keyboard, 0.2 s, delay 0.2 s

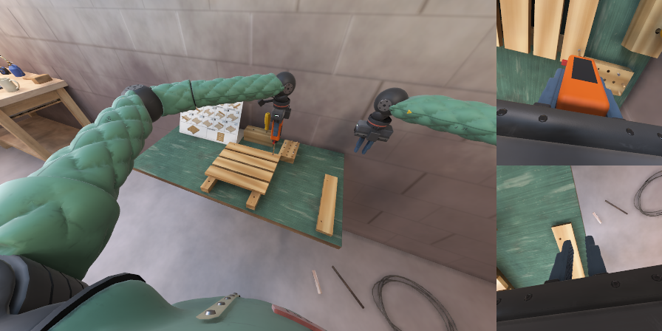R 474 457 537, 0 100 0, 92 0 -39, 19. L 134 446 666, -1 100 0, 37 0 93, 42. Base. Head 11 45. Camera 646, 0 72 70, 100 0 0

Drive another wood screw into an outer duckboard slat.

R> w1 L> d3 r20 w4 x10
